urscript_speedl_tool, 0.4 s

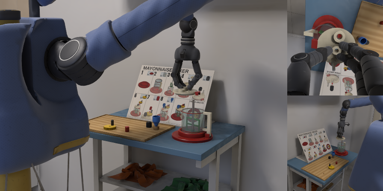R 186 287 1718, -1 100 2, -91 -2 42, 10, tips 0 -17 176, 15 18 178, -15 14 178. Camera 514, 0 19 98, 100 0 0

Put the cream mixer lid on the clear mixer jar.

speedl(in_tool([0.016, -0.083, 0.025, 0.00, -0.01, 0.02]), a=5)
rq_move(255)
set_thumb([0.000, 0.000, 0.000])
set_index([0.000, 0.000, 0.000])
set_middle([0.000, 0.000, 0.000])
